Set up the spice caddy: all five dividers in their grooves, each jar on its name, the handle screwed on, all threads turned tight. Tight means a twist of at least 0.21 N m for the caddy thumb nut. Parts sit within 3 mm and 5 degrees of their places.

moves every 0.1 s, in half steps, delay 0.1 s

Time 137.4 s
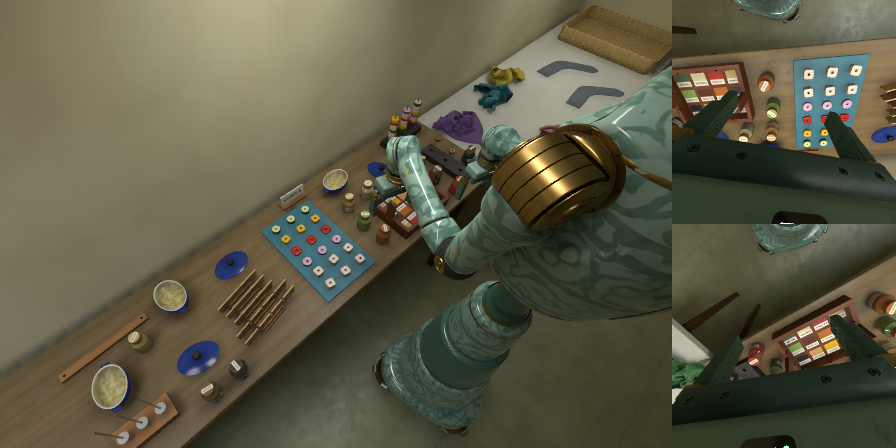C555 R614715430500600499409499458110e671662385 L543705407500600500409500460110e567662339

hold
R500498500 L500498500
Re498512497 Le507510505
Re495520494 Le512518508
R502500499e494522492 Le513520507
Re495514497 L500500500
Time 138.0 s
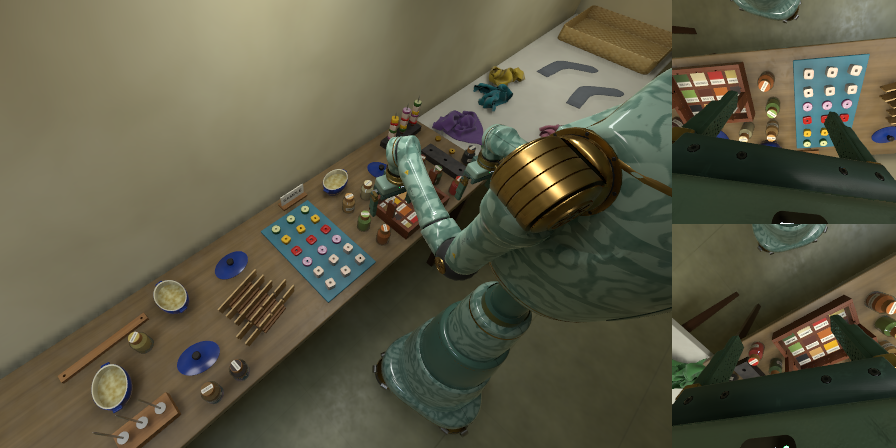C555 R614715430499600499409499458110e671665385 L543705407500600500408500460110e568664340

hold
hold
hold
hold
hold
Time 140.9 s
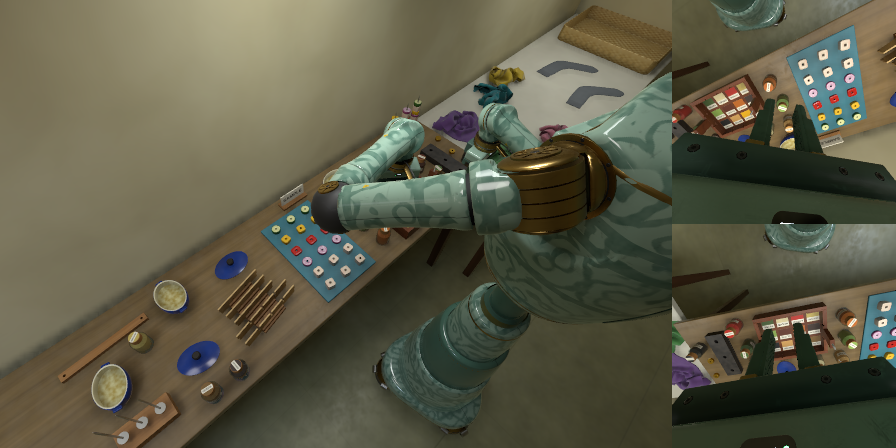C555 R604695431499600500434499425024e660663390 L538685404500600501400500499024e500622343

R467436506501464502500e507472596 L487436493498536501500
R468436505500462500500e525454631 L485438491498536501500
R475440504499462498500e517442624 L487438493499536498500
R474440503499464498500e502436606 L485438494499536498500
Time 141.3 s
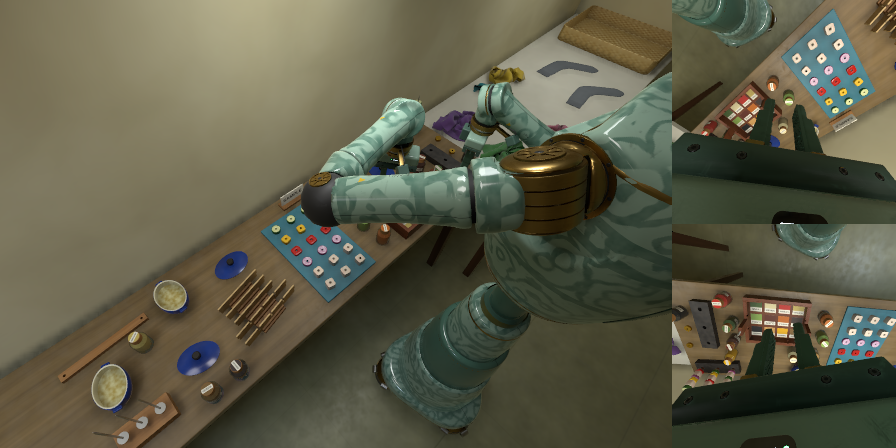C555 R597681432499600501458501409024e662654413 L535670402500600500404500526024e496615341

R472440500497464500500e491432589 L485438491500536500500
R470438501497462500500e484428576 L485438491500536500500
R470436501498462501500e480428565 L485438491498536501500
R471436502498464501500e477428554 L485438491498536501500
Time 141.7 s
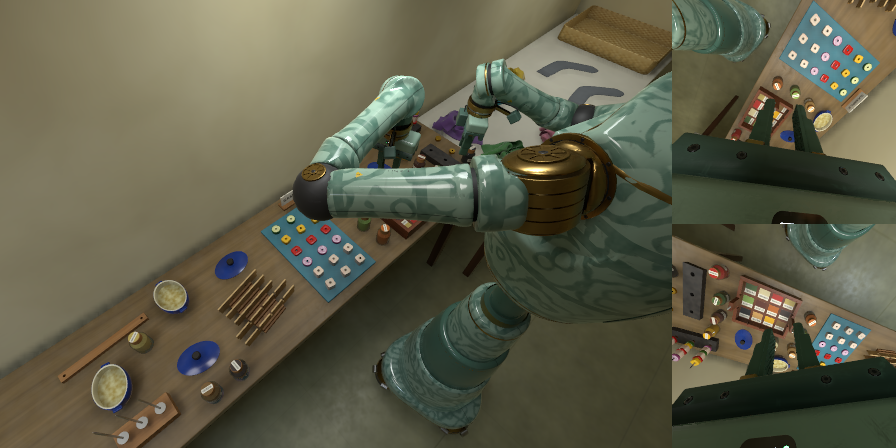C555 R591668432500600501486501401024e659639431 L532657400500600500415500552024e494608339

R470438504498464501500e474428544 L485436491500534500500
R470438504498462501500e473428537 L487438493500534500500
R470436501500462500500e472428532 L487442493500534500500
R470436501500464500500e471428525 L487450493498528501500
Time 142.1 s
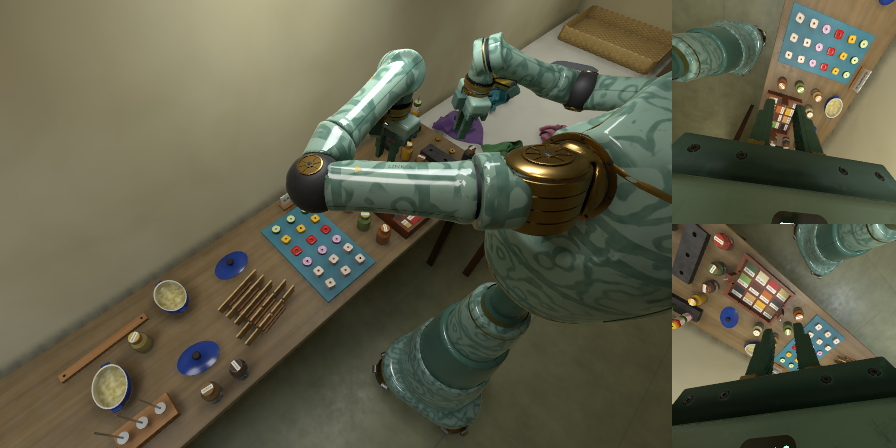C555 R584654433500600500514500401024e653623439 L529643399500600501432500573024e492601337

R471438502500464500500e472428520 L491466495498520501500
R471438502500462500500e474428516
R471438502498462501500e473428511 L502498499e499492498
R470436504498464501500e472432504
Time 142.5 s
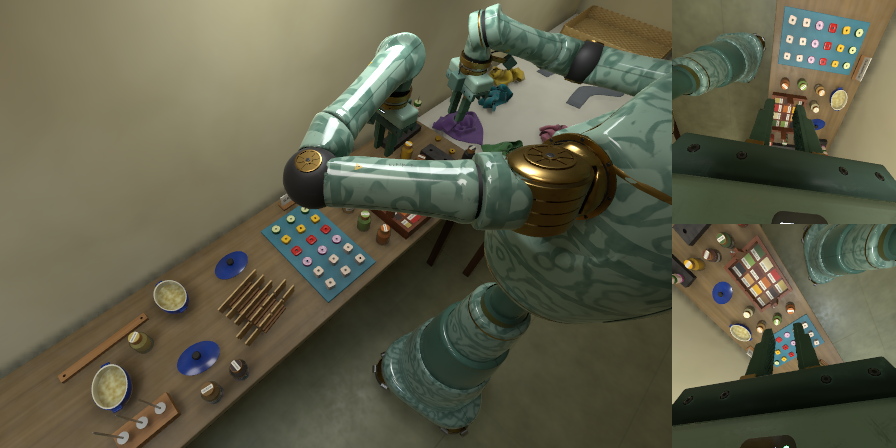C555 R577640434500600500542500409024e646607443 L528639398500600500439500579024e492598337

R472442504500466500500
R477450500500470500500
R484464500501478502500
R493484501e494484499 L500498500
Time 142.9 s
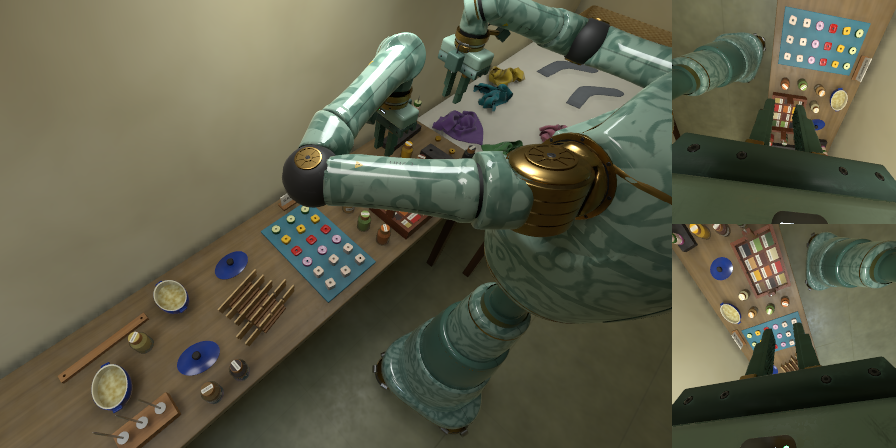C555 R572630434500600500560500420024e642598442 L528639398500600500438500579024e492598337

hold
hold
R502500499
L502502499
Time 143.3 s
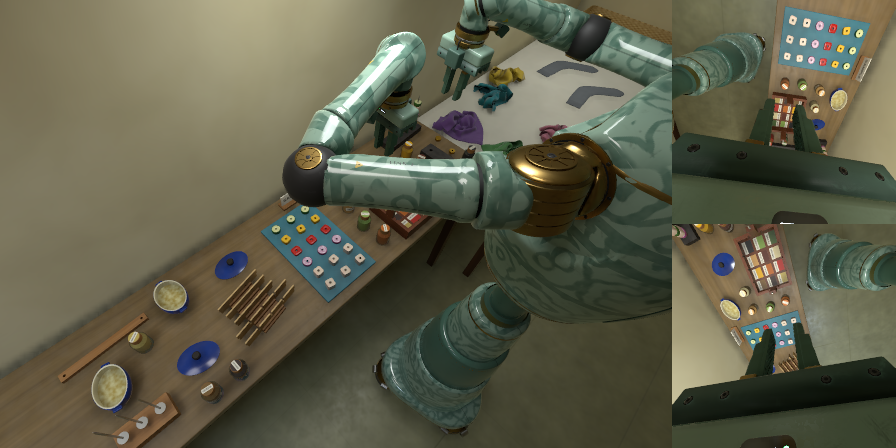C555 R572629434500600500562500421024e641596442 L528638398500600500438500579024e492598337

R502506499e502494503 L502506499
R502512499e504494505 L500512500e499506498
R500518500e504500505 L500518500e499510498
R500524500e502506503 L502524499e499520498
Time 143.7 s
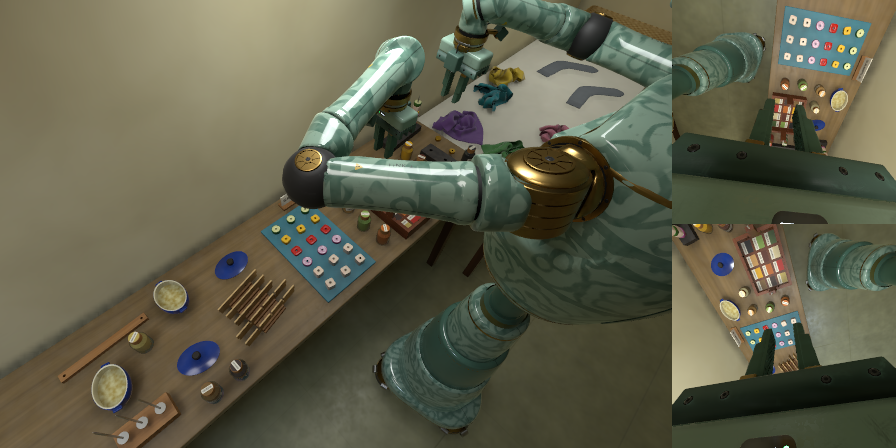C555 R572631434500600500562500421024e642596442 L528641398500600500438500579024e492598337

R500530500e502514503 L502530499e499526498
R502534499e502520503 L500536500e499532498
R502542499e504526502 L500542500e499536498
R500544500e502528503 L502544499e499536498
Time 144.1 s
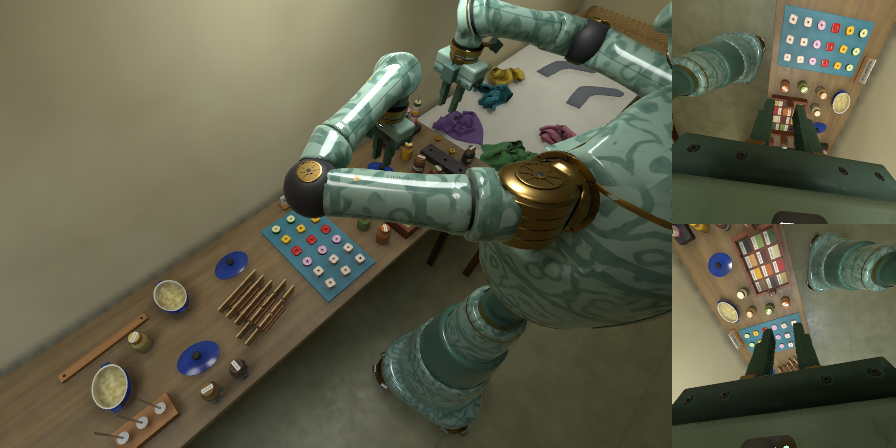C555 R572640434500600500561500421024e643600443 L528650398500600500438500579024e491606337

R502544499e501532502 L502544499e499538498
R502542499e501532502 L500542500e499538498
R500538500e501530502 L500538500e499536498
R500538500e501530502 L502536499e499536498
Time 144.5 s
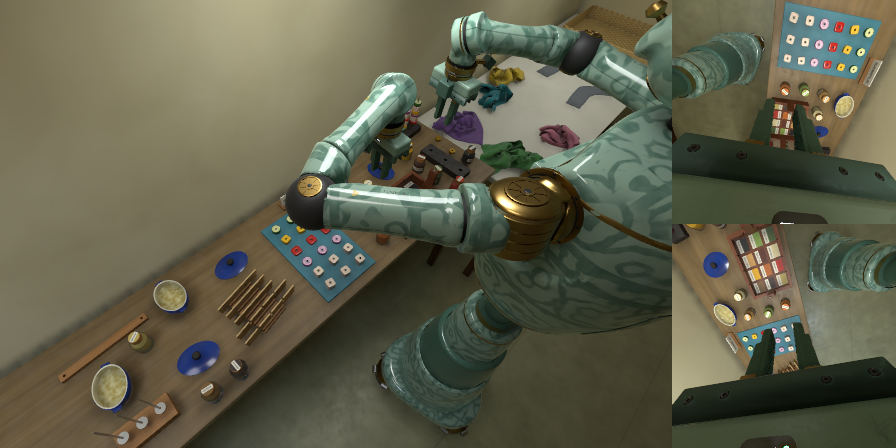C555 R572650434500600500562500421024e643607444 L528659398500600500438500579024e491614337

R502536499e501530502 L502534499e498532501
R502538499e501532502 L502540499e498536501
R502542499e501536502 L502544499e498542501
R500542500e501536502 L500542500e498542501
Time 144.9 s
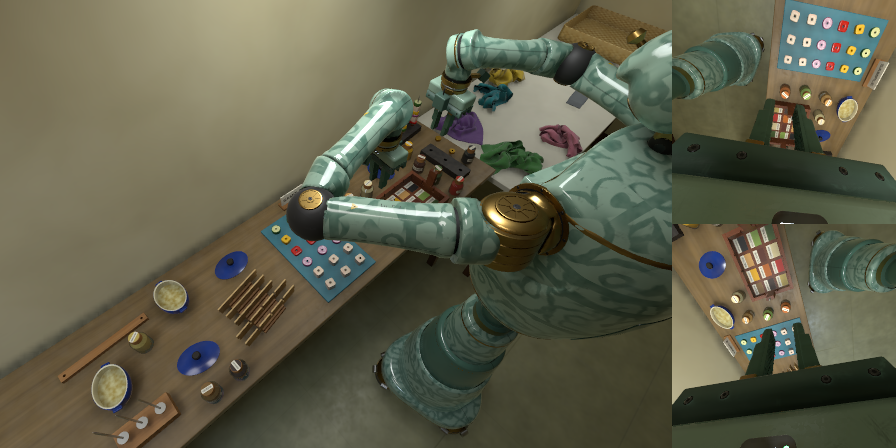C555 R572658434500600500561500421024e643613444 L528667398500600500438500579024e491620337

R500542500e500538503 L500542500e498542501
R502542499e500538503 L500542500e498542501
R502544499e500538503 L502544499e498542501
R500544500e500538503 L502544499e498544501
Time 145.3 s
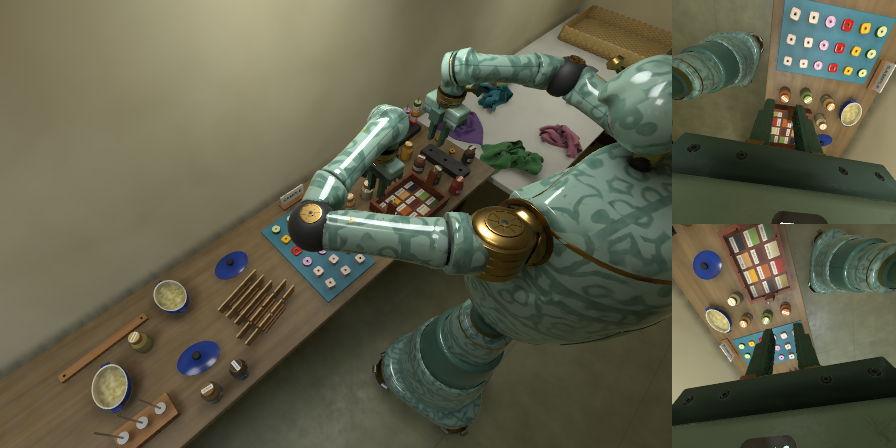C555 R572668434500600500561500421024e644621444 L528677398500600500438500579024e491630337

R500544500e500540503 L500544500e497544500
R502546499e500540503 L500546500e497544500
R502546499e500540503 L502546499e498544501
R500540500e500536503 L502538499e498540501
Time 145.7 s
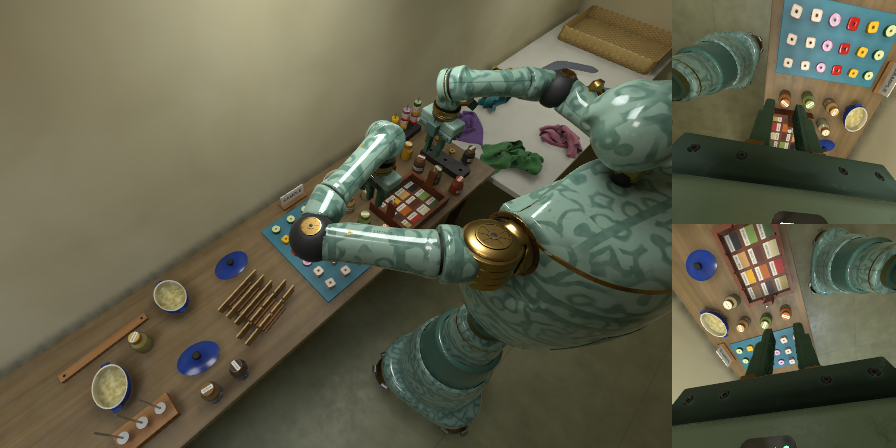C555 R572678434500600500561500421024e644630445 L528687398500600500438500579024e491640337

R500536500e500532503 L500536500e497536500
R502536499e498534504 L500538500e497536500
R502536499e498534504 L502538499e498536501
R500530500e498528504 L502530499e498532501
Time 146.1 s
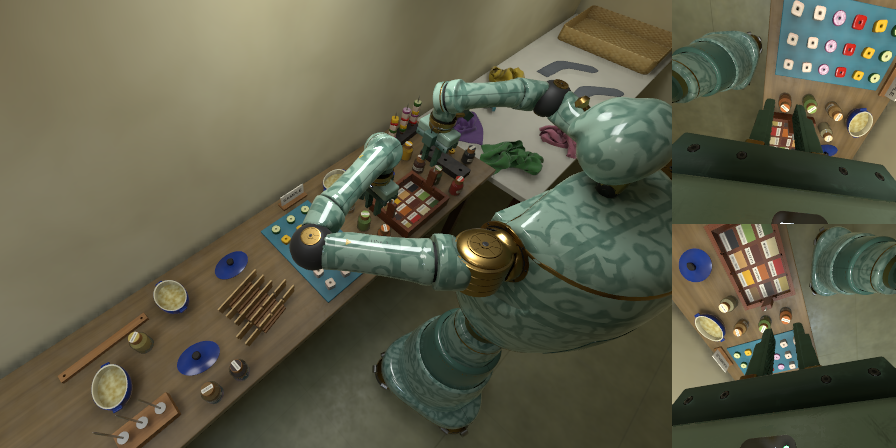C555 R572686434500600500561500421024e644638446 L528696398500600500438500579024e490648337

R500532500e498526504 L500530500e498530501
R502534499e498528504 L499532498e497530500
R502534499499500498500e499532506 L499534498e497534502
R500538500e499536506 L500538500e497540502
